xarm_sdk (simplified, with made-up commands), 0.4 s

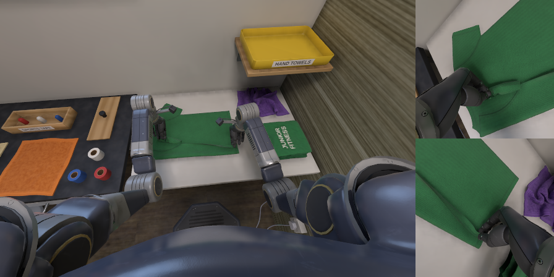R 438 -177 826, -49 0 -87, 87 0 -49, 0, tips 16 37 125, 21 51 126, 7 52 126, -12 47 122, -28 49 110. L 505 176 843, -50 0 -87, -87 1 50, 0, tips 13 -47 123, 22 -46 124, 2 -51 127, -12 -47 122, -28 -49 109. Base. Head -6 60. Camera 100 -7 1497, 49 -5 -87, -11 -99 0
right.set_servo_cartesian([437.8, -177.5, 826.0, -150.4, 0.1, 90.1])
right.set_gripper_position(0)
right.move_thumb(15.9, 37.1, 125.3)
right.move_index(21.1, 50.7, 125.8)
right.move_middle(7.4, 51.7, 125.9)
right.move_ring(-12.5, 47.1, 122.0)
right.move_little(-28.1, 48.7, 109.5)
left.set_servo_cartesian([505.4, 176.0, 843.3, 149.9, -0.1, -90.4])
left.set_gripper_position(0)
left.move_thumb(13.1, -46.6, 123.0)
left.move_index(21.5, -46.3, 124.3)
left.move_middle(2.4, -50.6, 127.0)
left.move_ring(-12.5, -46.9, 121.9)
left.move_little(-28.0, -49.3, 108.7)
base.move(0.0, 0.0, 0.0)
head.move(-6.1, 60.0)

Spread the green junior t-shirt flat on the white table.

right.set_servo_cartesian([438.9, -176.6, 825.7, -150.4, 0.1, 90.1])
right.move_thumb(22.1, 84.7, 96.6)
right.move_index(18.2, 23.1, 111.6)
right.move_middle(4.7, 37.6, 117.9)
right.move_ring(-12.5, 47.0, 122.0)
right.move_little(-28.0, 49.1, 109.1)
left.set_servo_cartesian([508.5, 175.7, 830.7, 149.8, 0.0, -90.4])
left.move_thumb(21.9, -85.7, 96.8)
left.move_index(18.0, -23.3, 110.7)
left.move_middle(5.3, -34.3, 117.9)
left.move_ring(-12.5, -47.6, 121.9)
left.move_little(-27.9, -49.3, 108.7)
base.move(0.0, -0.1, 0.0)
